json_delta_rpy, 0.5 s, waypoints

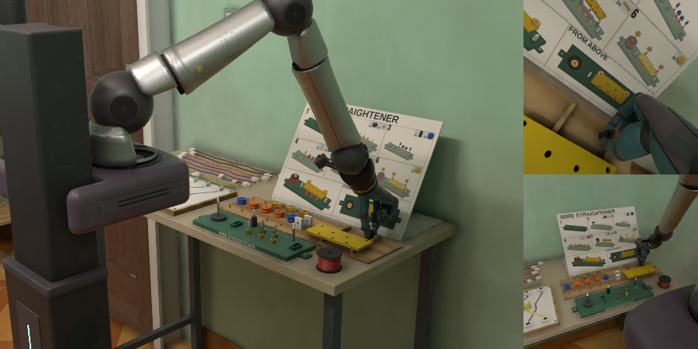R 606 -176 24, 0 0 -100, 100 1 0, 3, tips 15 34 125, 15 59 126, 6 43 74, -10 40 66, -21 39 59. Base. Camera -634 -1068 632, 67 68 -30, 71 -70 0

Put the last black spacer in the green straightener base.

{"arm": {"position": {"x": -1.9, "y": 1.1, "z": 10.1}, "grip": 0.00, "thumb": {"thumb_x": 1.0, "thumb_y": 8.8, "thumb_z": -1.9}, "index": {"index_x": 1.5, "index_y": -8.1, "index_z": -2.0}, "middle": {"middle_x": 0.0, "middle_y": 0.1, "middle_z": -4.2}, "ring": {"ring_x": 0.0, "ring_y": 0.0, "ring_z": -4.2}, "little": {"little_x": 0.0, "little_y": 0.0, "little_z": -3.2}}}
